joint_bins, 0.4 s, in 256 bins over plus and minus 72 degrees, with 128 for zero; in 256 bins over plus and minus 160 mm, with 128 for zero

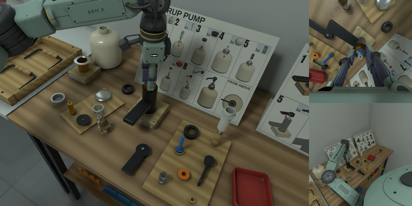R joints -28 103 78 80 -101 -104 -10, 780 -128 154, 0 1 -100, 71 71 0, 29. Torso joints 621. Camera 384 -428 589, 56 39 -73, 62 -78 5

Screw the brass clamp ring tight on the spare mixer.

128 128 128 129 128 129 217 0 128
